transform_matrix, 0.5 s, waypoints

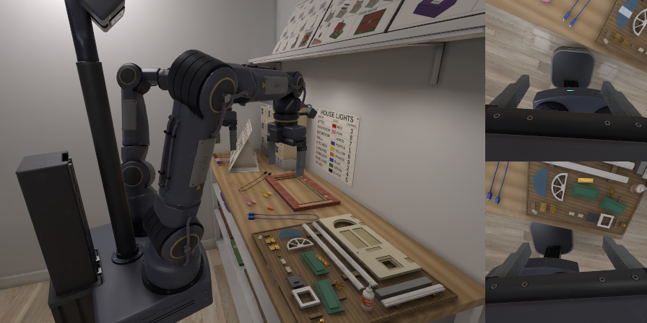R 400 -195 1214, 0 0 -100, 0 -100 0, 110. L 363 96 1226, 0 0 -100, 0 -100 0, 110. Base. Camera -76 -736 1471, 50 81 -32, 85 -53 -3
right matrix: 1.000 -0.001 0.000 0.400 -0.001 -1.000 0.003 -0.195 0.000 -0.003 -1.000 1.214; gripper: 0.110
left matrix: 1.000 0.000 0.000 0.363 0.000 -1.000 0.003 0.096 0.000 -0.003 -1.000 1.226; gripper: 0.110
base: 0.000 0.000 0.000

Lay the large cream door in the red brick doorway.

right matrix: 1.000 -0.001 -0.003 0.402 -0.001 -1.000 0.001 -0.193 -0.003 -0.001 -1.000 1.214
left matrix: 1.000 0.000 -0.003 0.365 0.000 -1.000 0.001 0.099 -0.003 -0.001 -1.000 1.226
base: 0.072 0.044 0.235
